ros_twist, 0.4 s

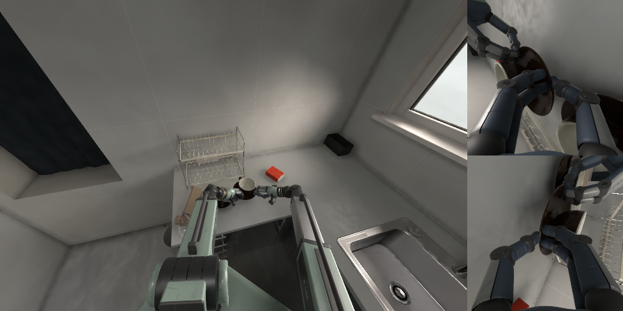R 606 219 67, -13 86 -49, -19 47 86, 0, tips 0 -14 144, 12 4 144, -12 0 145. L 528 292 69, 62 -35 -70, -61 34 -72, 0, tips 0 14 144, 12 -7 146, -12 0 144. Camera 33 44 891, 65 38 -66, 51 -86 0

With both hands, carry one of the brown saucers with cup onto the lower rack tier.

right_twist: {linear: {x: 0.011, y: 0.112, z: 0.058}, angular: {x: -0.03, y: -0.01, z: -0.46}}
right_gripper: {position: 0.000}
right_thumb: {thumb_x: 0.000, thumb_y: 0.000, thumb_z: 0.000}
right_index: {index_x: 0.000, index_y: 0.000, index_z: 0.000}
right_middle: {middle_x: 0.000, middle_y: 0.000, middle_z: 0.000}
left_twist: {linear: {x: 0.037, y: 0.137, z: 0.057}, angular: {x: -0.01, y: -0.08, z: -0.13}}
left_gripper: {position: 0.000}
left_thumb: {thumb_x: 0.000, thumb_y: 0.000, thumb_z: 0.000}
left_index: {index_x: 0.000, index_y: 0.000, index_z: 0.000}
left_middle: {middle_x: 0.000, middle_y: 0.000, middle_z: 0.000}
